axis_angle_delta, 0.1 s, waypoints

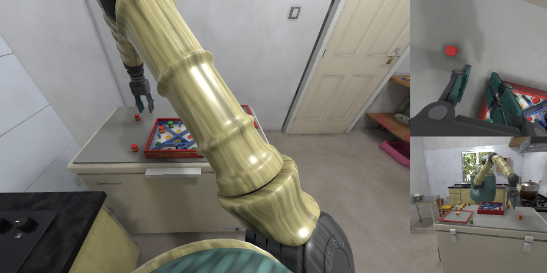R 879 -328 964, -1 -1 -100, -69 -72 1, 42. Base. Head -43 40. Camera 113 -58 1386, 57 -52 -64, -68 -74 0

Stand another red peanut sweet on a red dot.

position: 7.9 3.6 -2.0; rotation: 0.80 -0.59 -0.07 0.8
base: 0.0 0.0 0.0
head: 0.2 0.0
